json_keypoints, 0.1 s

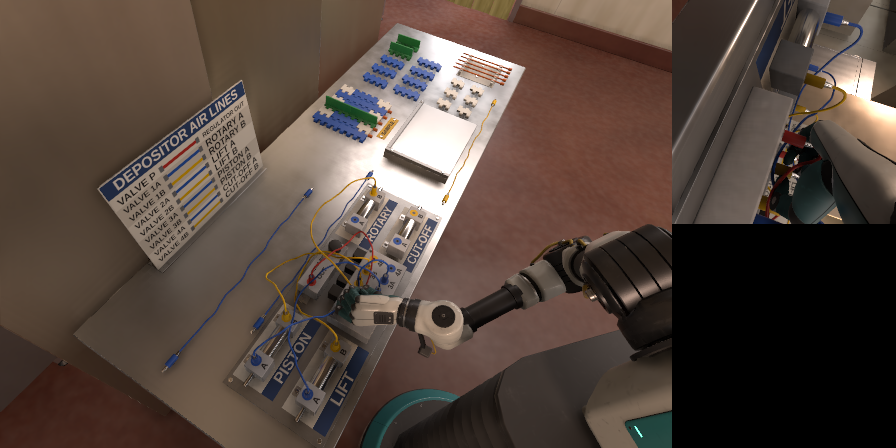R 278 -417 905, 23 -89 -40, 97 22 5, 5, tips 17 32 106, 18 62 107, 6 43 70, -10 41 62, -21 40 57. Base. Camera 456 -78 1688, -21 -55 -81, -96 26 7
{"arm": {"points": [250.6, -310.8, 952.9, 265.4, -420.4, 904.5, 290.1, -414.6, 905.9], "thumb": [17.1, 31.9, 106.0], "index": [18.0, 61.7, 106.9], "middle": [6.3, 42.9, 69.8], "ring": [-10.0, 41.2, 61.6], "little": [-21.4, 39.5, 56.7]}, "base": [0.0, 0.0, 0.000]}

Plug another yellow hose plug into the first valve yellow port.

{"arm": {"points": [252.3, -310.2, 958.2, 262.9, -420.5, 909.7, 293.1, -413.6, 910.4], "thumb": [17.7, 28.2, 107.1], "index": [17.3, 65.5, 107.6], "middle": [6.3, 43.4, 74.3], "ring": [-10.0, 41.1, 63.5], "little": [-21.1, 39.3, 58.6]}, "base": [0.0, -0.1, 0.000]}
